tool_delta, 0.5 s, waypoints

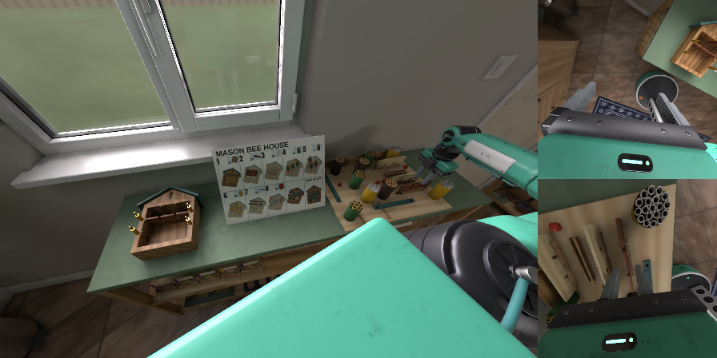R 641 559 507, 0 100 0, 22 0 -98, 28. L -654 216 66, 0 100 0, 88 0 48, 110. Base. Head -28 48. Camera 659, 0 74 67, 100 0 0

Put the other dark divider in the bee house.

R498499547500501500500 L500500500500500500500 B500500500
